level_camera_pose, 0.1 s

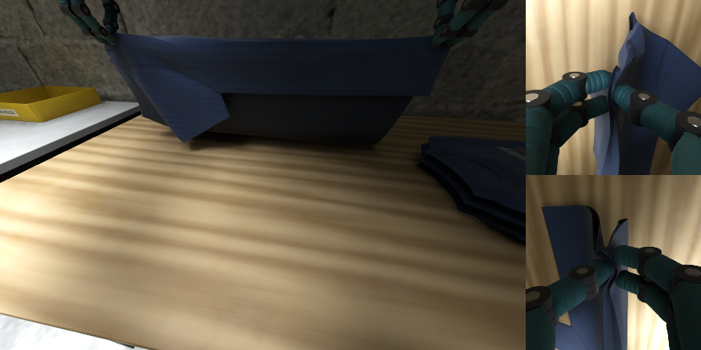R 296 -5 364, 2 99 14, -15 14 -98, 0, tips 0 -9 144, 12 8 145, -12 8 145. L -321 -7 465, 1 99 14, 16 -14 98, 1, tips 0 8 143, 12 -10 145, -12 -9 145. Base. Head 5 38. Camera 255, 0 62 79, 100 0 0
R574499341502599514485514402000t500500500i500500500m500500500 L420498366501599514516486598001t500500500i500500500m500500500 B500500500 E500500

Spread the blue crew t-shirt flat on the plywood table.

R574500340502599514485514402000t500519490i500486494m500486494 L419499365501599514516486598000t500484491i500515493m500513494 E499500
